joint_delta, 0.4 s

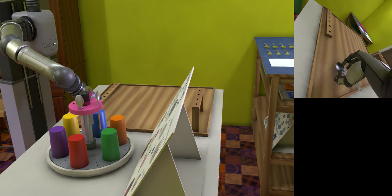R joints 90 48 66 49 -33 -64 -82, 579 -284 832, -4 5 -100, 42 91 3, 9, tips 14 23 90, 15 53 91, 5 36 58, -8 35 51. Torso joints 727. Base. Camera 1329 -1185 1336, -46 81 -37, 88 48 -4

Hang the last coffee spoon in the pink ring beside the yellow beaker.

R564540471496524456678499t500501499i500499499m500500501r500500500 B500500500
